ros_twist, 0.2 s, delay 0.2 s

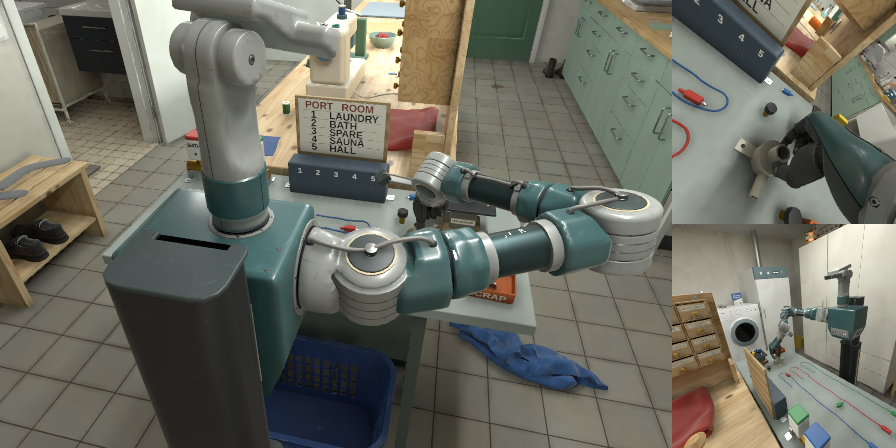R 504 -223 937, 1 0 -100, 100 0 1, 11, tips 15 29 124, 16 65 125, 6 44 71, -9 40 63, -21 39 57. Base. Camera -380 -223 1558, 80 18 -58, 22 -97 0

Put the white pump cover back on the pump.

twist: {linear: {x: 0.003, y: -0.001, z: 0.025}, angular: {x: 0.00, y: 0.00, z: 0.00}}
gripper: {position: 0.000}
thumb: {thumb_x: -0.003, thumb_y: -0.012, thumb_z: 0.002}
index: {index_x: -0.002, index_y: 0.010, index_z: 0.003}
middle: {middle_x: 0.000, middle_y: 0.000, middle_z: -0.014}
ring: {ring_x: -0.002, ring_y: 0.000, ring_z: -0.006}
little: {little_x: -0.001, little_y: 0.000, little_z: -0.006}
cmd_vel: {linear: {x: 0.000, y: 0.000}, angular: {z: 0.00}}
